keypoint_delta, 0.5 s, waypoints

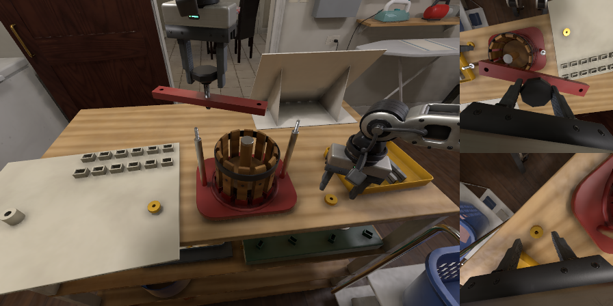R 273 405 286, 0 100 0, -93 0 38, 60. L -48 162 382, 0 100 0, -96 0 28, 55. Base. Head 5 44. Camera 462, 0 70 72, 100 0 0

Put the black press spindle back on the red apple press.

R499500500500500500501500500 L581504463506500472492500529 E501500
